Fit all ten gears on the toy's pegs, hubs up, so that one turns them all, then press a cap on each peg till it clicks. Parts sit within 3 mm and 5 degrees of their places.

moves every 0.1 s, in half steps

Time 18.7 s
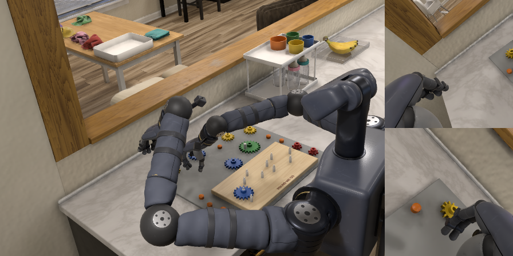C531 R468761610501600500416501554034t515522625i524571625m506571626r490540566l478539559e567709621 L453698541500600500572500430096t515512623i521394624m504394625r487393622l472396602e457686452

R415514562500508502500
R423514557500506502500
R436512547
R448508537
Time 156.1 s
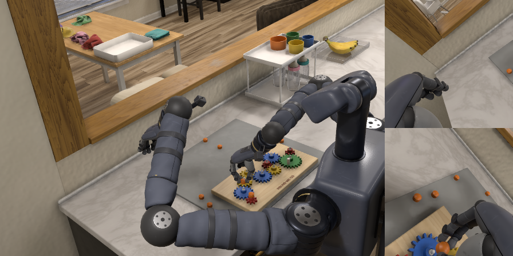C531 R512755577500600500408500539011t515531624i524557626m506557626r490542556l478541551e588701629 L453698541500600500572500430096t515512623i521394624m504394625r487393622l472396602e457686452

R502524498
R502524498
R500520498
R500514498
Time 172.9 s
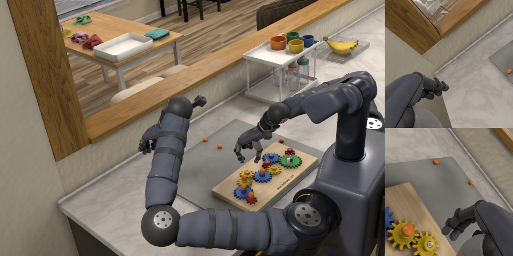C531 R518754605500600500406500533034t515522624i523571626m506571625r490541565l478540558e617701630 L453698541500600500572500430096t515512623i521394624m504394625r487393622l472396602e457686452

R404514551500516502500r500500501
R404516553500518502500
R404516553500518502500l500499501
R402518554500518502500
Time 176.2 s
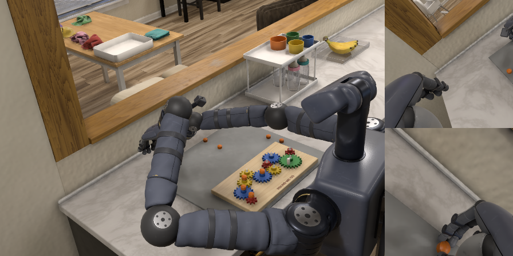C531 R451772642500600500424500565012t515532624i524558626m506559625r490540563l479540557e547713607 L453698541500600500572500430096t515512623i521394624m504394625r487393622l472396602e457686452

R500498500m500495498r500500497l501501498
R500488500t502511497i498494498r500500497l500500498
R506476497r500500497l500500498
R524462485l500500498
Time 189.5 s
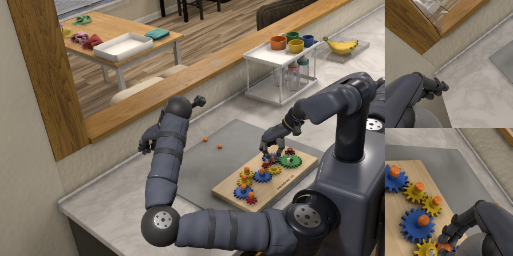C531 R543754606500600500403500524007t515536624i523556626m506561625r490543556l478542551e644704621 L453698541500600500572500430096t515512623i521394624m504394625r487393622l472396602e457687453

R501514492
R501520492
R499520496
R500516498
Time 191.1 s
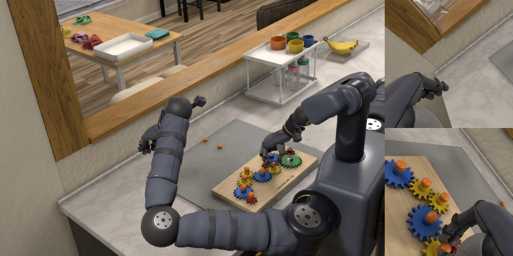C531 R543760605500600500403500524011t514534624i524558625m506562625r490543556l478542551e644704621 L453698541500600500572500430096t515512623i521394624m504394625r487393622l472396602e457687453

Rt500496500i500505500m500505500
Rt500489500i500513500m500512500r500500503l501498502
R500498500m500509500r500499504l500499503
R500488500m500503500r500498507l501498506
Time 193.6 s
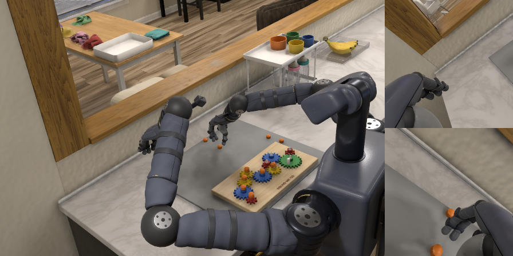C531 R495766658500600500431500573034t515523624i524572625m506571625r490540566l479539559e592705630 L453698541500600500572500430096t515512623i521394624m504394625r487393622l472396602e457687453

R500500500
Rt500504500i500497500m500497500
R500510500t500505500i500496500m500496500
R500520500i500496500m500496500
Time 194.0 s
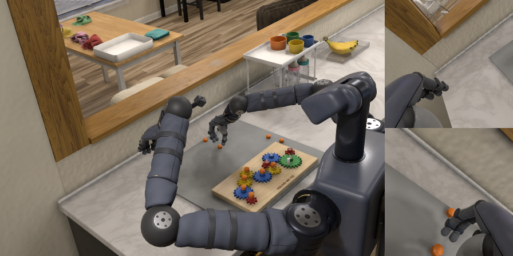C531 R495767659500600500431500573027t515527624i524568625m506568625r490540566l479539559e592706630 L453698541500600500572500430096t515512623i521394624m504394625r487393622l472396602e457687453

R500524500t500504500i500496500m500496500
R500524500t500504500i500496500m500496500
R500518500t500504500i500496500m500496500
R500510500t500504500i500496500m500496500
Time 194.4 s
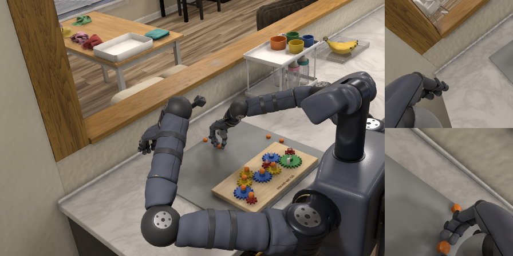C531 R495772659500600500431500573017t515531624i524564625m506563625r490540566l479539559e591708630 L453698541500600500572500430096t515512623i521394624m504394625r487393622l472396602e457687453

R500504500t500504500i500496500m500496500
Rt500504500i500496500m500496500
Rt499499500i500495500m500501500
Rt500503499i500499499m500499499
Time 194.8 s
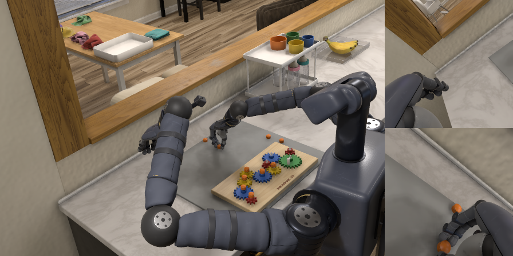C531 R495772659500600500431500573014t515532625i524560626m506561625r490540566l479539559e591708630 L453698541500600500572500430096t515512623i521394624m504394625r487393622l472396602e457687453

Rt500508498i499498499m500497499r500500499l500500499
Rt501510497m500496499r500500497l500500497
Rt501508498i499497499
Rr500500497l501500497
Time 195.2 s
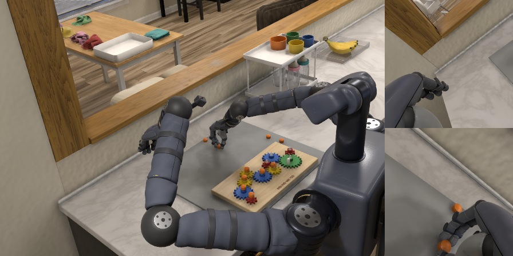C531 R495772659500600500431500573012t515534624i523561625m506561625r490540563l479539557e591708630 L453698541500600500572500430096t515512623i521394624m504394625r487393622l472396602e457687453

R500498500i500496499m500496498r500500497
R502490500r500500497l501501498
R505478495r500500497l500500498
R518462481500498500500
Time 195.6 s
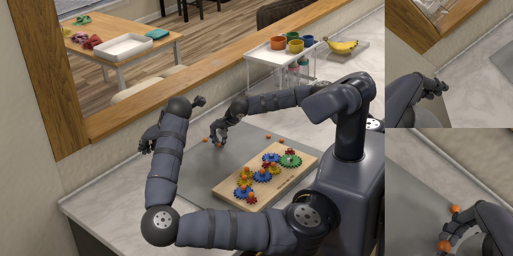C531 R496769658500600500431500573012t516534624i524560625m506561625r491540560l479539554e592707630 L453698541500600500572500430096t515512623i521394624m504394625r487393622l472396602e457687453

R534454465500494500500t500508498i499496499r500501498l500500498
R553458446500488500500
R569470430500484500500t501509498m500496499r499501498l500501498e581482505
R576478423500480500500t501510497i499495499m500495499r499501498e585484499 Le500498498
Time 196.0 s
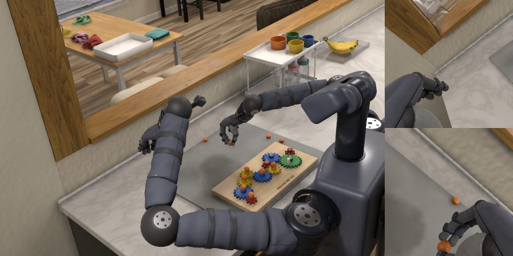C531 R508761646499600501425499566012t515534624i524560625m506561625r490541557l479540552e605703631 L453698541500600500572500430096t515512623i521394624m504394625r487393622l472396602e457686453

R576482421498480498500t501511496i499495498m500495498l500501499
R576484421498480498500i499494498r500501499l500501499
R574484421500480498500r500502499
R574484423500482500500t501510497m500494498l500501500
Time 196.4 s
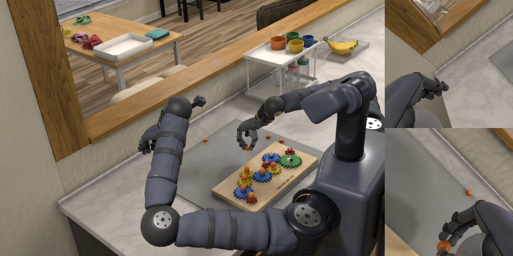C531 R524757629500600501416499554011t516535624i524560625m506560625r490543556l478541551e623702629 L453698541500600500572500430096t515512623i521394624m504394625r487393622l472396602e457686452

R573484426498484500500
R562486437498488498500
R550488449
R532492465
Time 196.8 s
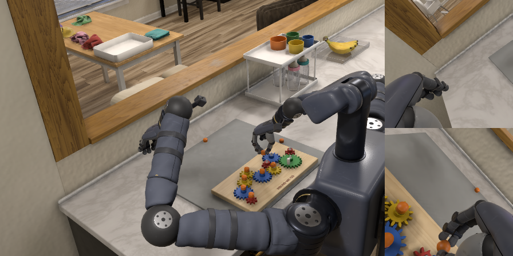C531 R536754616499600500413499549011t516534624i524560625m506560625r490543556l478542551e636703625 L453698541500600500572500430096t515512623i521394624m504394625r487393622l472396602e457686452

R519496479t501509497i499495498m500496498
R509500491500498500500t501507498i499496498m500497498
hold
Rm500497499
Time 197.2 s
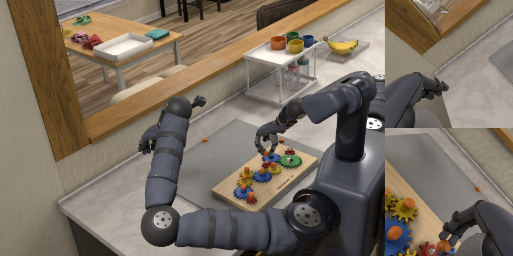C531 R538754615499600500412499548012t516534624i524561625m506560625r490543556l478542551e638703624 L453698541500600500572500430096t515512623i521394624m504394625r487393622l472396602e457686452

R500500498498500498500
hold
R500500500500500500500
hold
R500500500
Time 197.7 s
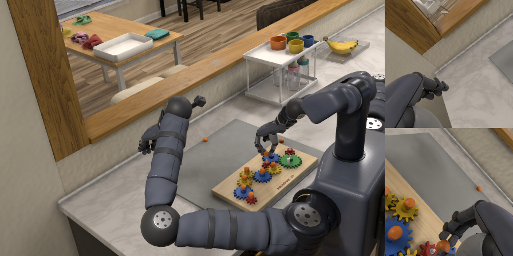C531 R538754615500600500412500548012t516534624i524561625m506560625r490543556l478542551e638703624 L453698541500600500572500430096t515512623i521394624m504394625r487393622l472396602e457686452

hold
R500508500
R502518498
R502524498
R502524500
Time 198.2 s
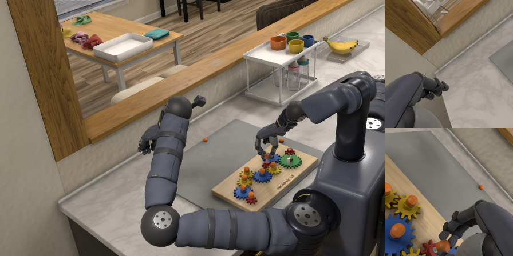C531 R538757614500600500412500548012t516534624i524561625m506560625r490543556l478542551e638703624 L453698541500600500572500430096t515512623i521394624m504394625r487393622l472396602e457686452

R500520500
R500514500
R500510500
R500508500
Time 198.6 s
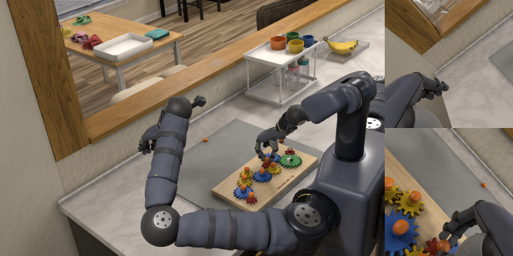C531 R538761614500600500412500548012t516534624i524561625m506560625r490543556l478542551e638704624 L453698541500600500572500430096t515512623i521394624m504394625r487393622l472396602e457686452

hold
R500502500
Rt502509498
Rt502510497i499495499m500496498
Rt502508498i499496499m500497499
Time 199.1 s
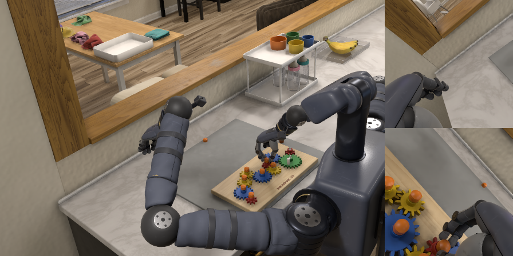C531 R538761614500600500412500548012t516534624i524561625m507560625r490543556l478542551e638704624 L453698541500600500572500430096t515512623i521394624m504394625r487393622l472396602e457686452

Rt500503500i500499500m500499500
R500500500t500499500i500501500m500501500
Rt500498500i500502500m500502500
Rt500497500i500503500m500504500
Rt500496500i500504500m500505500
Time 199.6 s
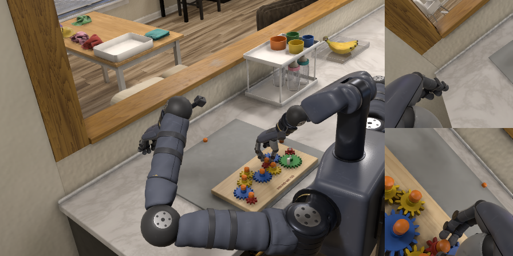C531 R538761614500600500412500548017t516531625i524563625m507562625r490543556l478542551e638704624 L453698541500600500572500430096t515512623i521394624m504394625r487393622l472396602e457686452

Rt500491500i500508500m500509500r500498504l501498502
Rr500499503l500499503
R500496500r500498506l501498505
R500486500r500500504l500500504
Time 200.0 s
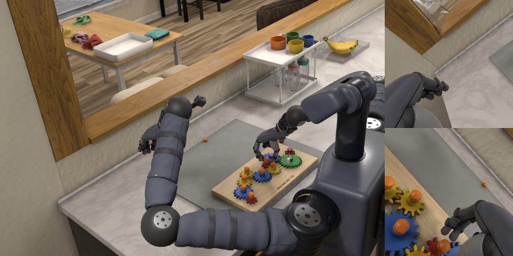C531 R538761614500600500412500548033t515523625i524571625m507571625r490541560l478540554e638704624 L453698541500600500572500430096t515512623i521394624m504394625r487393622l472396602e457686452

R498476500r500500504l500500502
R489466510i499500500r500500502l500500502
R477462523500502500500r500500502
R454476549500508500500r500500502l500500502e459488514
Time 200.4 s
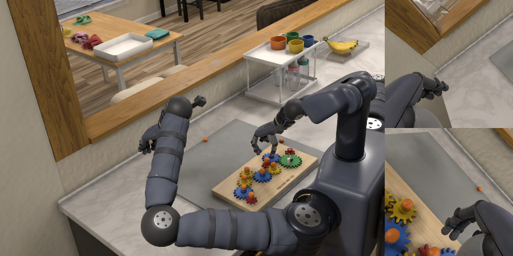C531 R536755617500600500413500549034t515522625i524571625m507571625r490541564l478540558e636703625 L453698541500600500572500430096t515512623i521394624m504394625r487393622l472396602e457686452

R436496567500512500500e438488520
R424510577500518500500r500499501l501500501e424492522
R422518579500522500500r500499501
R422520579500522500500l501499501
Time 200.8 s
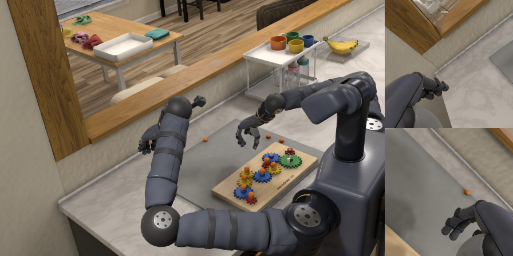C531 R521756632500600499419501559034t515522625i523571625m507571625r490540566l479540559e621701629 L453698541500600500572500430096t515512623i521394624m504394625r487393622l472396602e457686453

R422520579502522502500
R420520581502524502500
R420520581502524500500
R420520581502524500500e404504495
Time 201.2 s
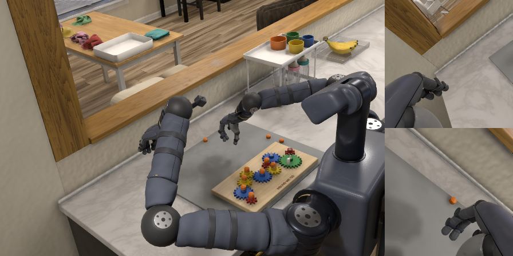C531 R504760650500600499430501571034t515522625i523571625m507571625r490540566l479539560e602703631 L453698541500600500572500430096t515512623i521394624m504394625r487393622l472396602e457686453

R422522579502522502500
R426520577502520502500
R431518572500518502500
R443516558500512502500
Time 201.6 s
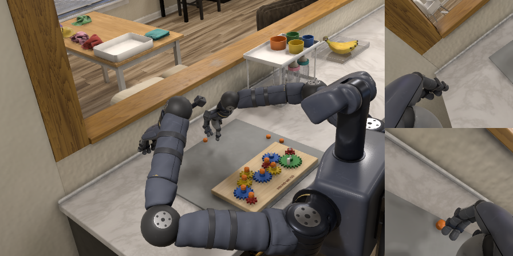C531 R488764666500600499441501581034t515522625i523571625m507571625r490540566l479539560e581705627 L453698541500600500572500430096t515512623i521394624m504394625r487393622l472396602e457686452

R456514546502506500500
R470508532
R482504519
R493502509
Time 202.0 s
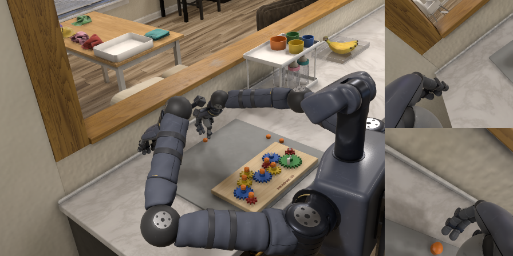C531 R481766673500600499444501583034t515522625i523571625m507571625r490540566l479539560e569707623 L453698541500600500572500430096t515512623i521394624m504394625r487393622l472396602e457686452

hold
hold
hold
R500510500t500505500i500497501m500497501
